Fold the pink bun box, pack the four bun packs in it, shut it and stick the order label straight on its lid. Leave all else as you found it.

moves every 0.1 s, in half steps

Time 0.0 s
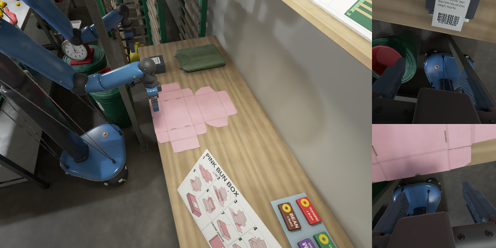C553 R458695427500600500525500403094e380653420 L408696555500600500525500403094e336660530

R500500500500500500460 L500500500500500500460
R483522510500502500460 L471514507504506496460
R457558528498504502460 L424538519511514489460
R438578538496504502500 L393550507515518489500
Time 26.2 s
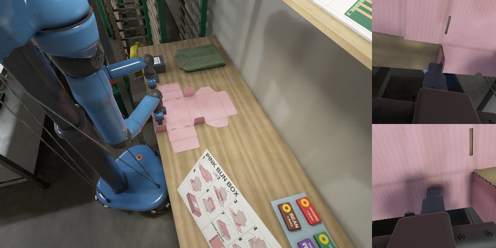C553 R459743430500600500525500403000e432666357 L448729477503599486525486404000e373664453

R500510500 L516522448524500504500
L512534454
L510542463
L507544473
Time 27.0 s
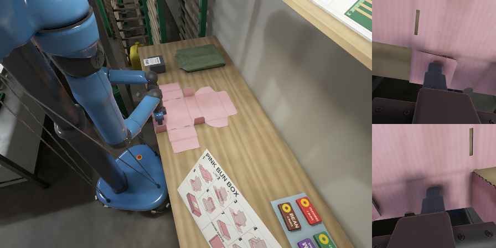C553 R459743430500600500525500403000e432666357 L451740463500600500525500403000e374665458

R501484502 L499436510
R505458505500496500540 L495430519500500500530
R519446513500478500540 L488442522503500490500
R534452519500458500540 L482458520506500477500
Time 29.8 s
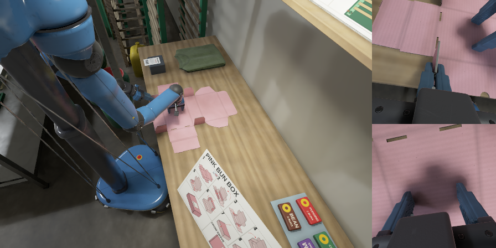C553 R482742455493596526597500525074e444664376 L446732471572567519525500403007e338649453

R497518497498500499500 L504502501499500502497
hold
L505500503498498506500
L507496504496498514500
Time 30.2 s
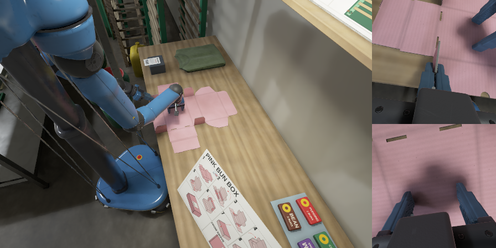C553 R482742455494597525597500525074e444664376 L446732472571568519526500403006e338649453

L515494506493500525500
L523490506489500541500
L530488504487500550500
L533490507485502556500
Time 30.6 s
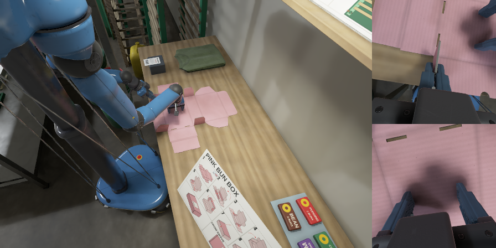C553 R482742455494597525597500525074e444664376 L449730472549586514526501403006e346654452

L537494510482500559500
L539498510481500565500
L541502511484500560500
L544504514489500541500
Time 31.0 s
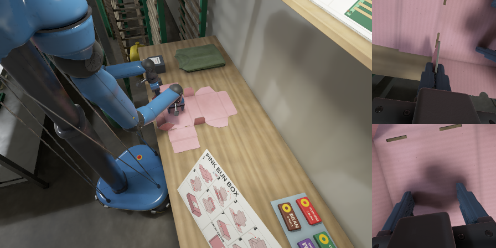C553 R482742455494597525597500525074e444664376 L455728473512599503525500403006e375665456

L546508514494500523500
L546512512497500512500
L547514510498500506500
L547518510499500504500
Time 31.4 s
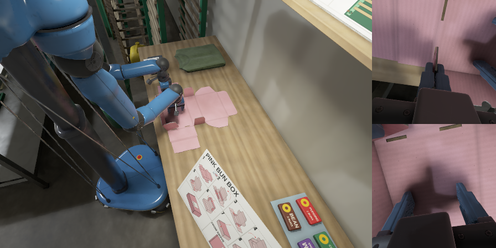C553 R482742455494597525597500525074e444664376 L466730476495600498525500403006e391666460

L537520510499498504504
L523518506
L514514504501498498523
L504506501
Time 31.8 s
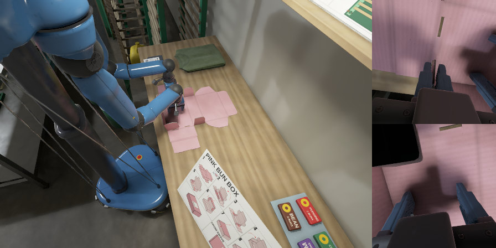C553 R482742455494597525597500525074e444664376 L471733477493600498525499403018e398666461

L498496501
L497492503
L511494507499500502500
L543500516498500506500
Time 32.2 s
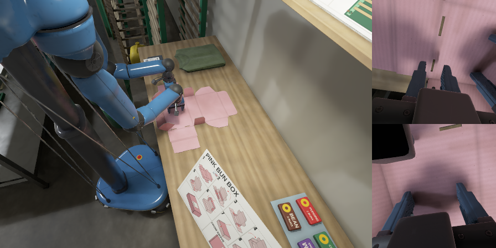C553 R482742455494597525597500525074e444664376 L471732477493600498525500403028e398666461

L572504523498500508500
L583504524498500508500
L583502524497500510500
L581502523497500510500
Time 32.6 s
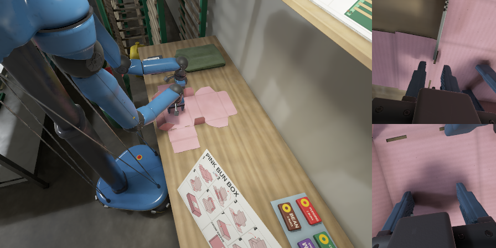C553 R482742455494597525597500525074e444664376 L488733482486599496525500403028e420661466

L577502522498500508500
L571504521498500506500
L565504519498500506495
L544502514
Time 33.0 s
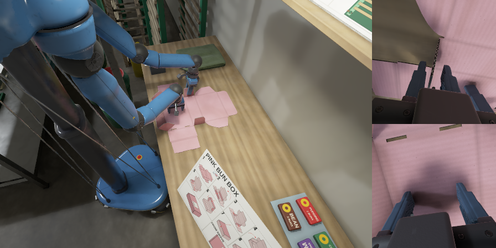C553 R482742455494597525597500525074e444664376 L504734487480598495525500403028e443648472

L517500507499500502495
hold
L499500502500500500495
hold
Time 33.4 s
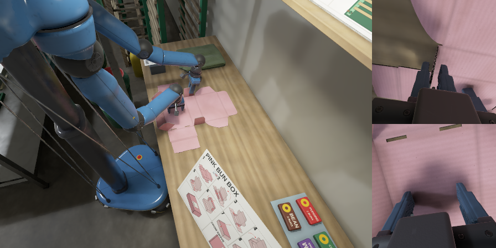C553 R482742455494597525597500525074e444664376 L506733487480598495525500403018e446645473

L502502501500500500495
L502502501
L502502501500500500496
hold
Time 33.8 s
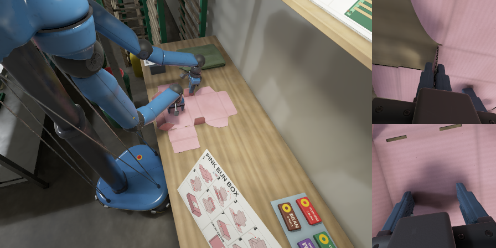C553 R482742455494597525597500525074e444664376 L506734487480598495525500403008e446645473

L501500502500500500497
L501500502
hold
L500498500502500494500
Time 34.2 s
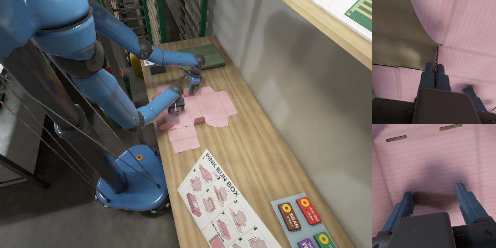C553 R482742455494597525597500525074e444664376 L506734487480598495525500403006e446645473

L496494499504500485500
L493492496507500475500
L486488496509500465500
L481486495511500459500
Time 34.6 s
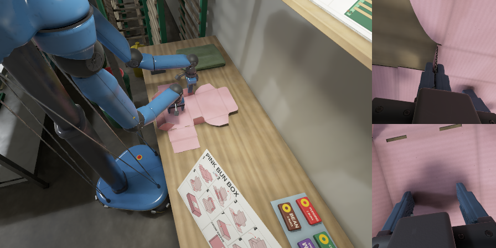C553 R482742455494597525597500525074e444664376 L504732487499600500525500403006e429657469

L477486494513500452500
L472488490514500448500
L466490489512500454500
L462492488508500469500
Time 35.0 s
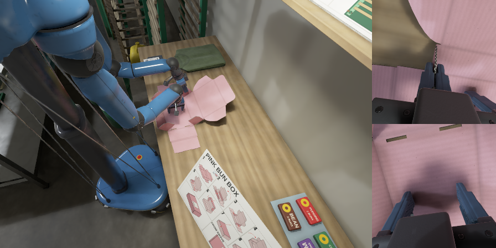C553 R482742455493597525597500526074e444664376 L498729485535593509525500403006e400665462

L456496486501500496500
L450500485494500521500
L448508484491500535500
L453514483490502539500
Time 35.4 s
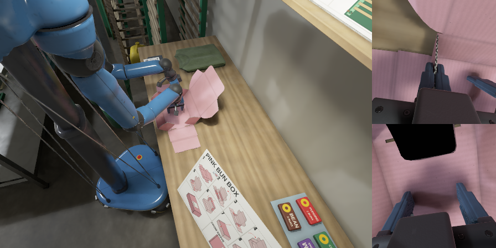C553 R481742455493597525596500527075e444664376 L488729482528596508526500403005e394666460

L456524486490502539500
L460530485489502534500
L472532490
R504506493496504499505 L485530496
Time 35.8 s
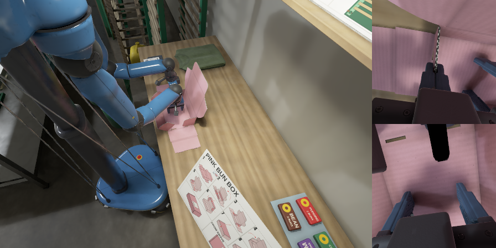C553 R481742455493596525596500526075e444664376 L480732480509600502526500403005e398666461

R503472482486502496500 L492526498498502506500
R499438471479502494511
R489428454479502494500
R474438433481500495500 L500506500499500502504
